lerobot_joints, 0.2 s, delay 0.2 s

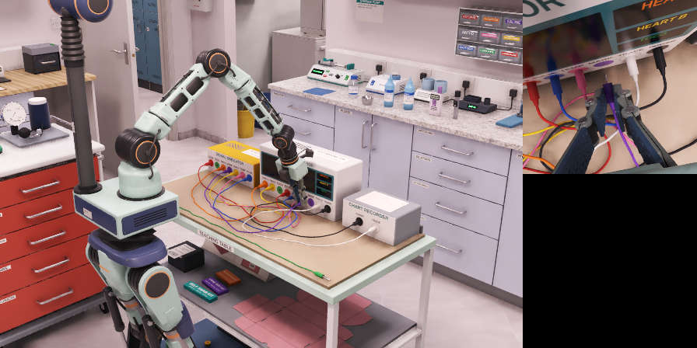R joints 4 46 -17 101 54 23 -63, 610 -145 84, 35 1 -94, 1 -100 -1, 12. Torso joints 432. Base. Camera -983 -1633 1036, 64 68 -36, 73 -69 0
{"j1.pos": 4.1, "j2.pos": 46.5, "j3.pos": -17.3, "j4.pos": 100.7, "j5.pos": 54.1, "j6.pos": 22.5, "j7.pos": -63.1, "grip.pos": 9, "t1.pos": 431.7, "forward.pos": 0.0, "left.pos": 0.0, "turn_left.pos": 0.0}

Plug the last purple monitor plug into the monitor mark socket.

{"j1.pos": 4.6, "j2.pos": 48.5, "j3.pos": -16.3, "j4.pos": 98.9, "j5.pos": 54.9, "j6.pos": 21.6, "j7.pos": -63.0, "grip.pos": 0, "t1.pos": 431.7, "forward.pos": 0.0, "left.pos": 0.0, "turn_left.pos": 0.0}
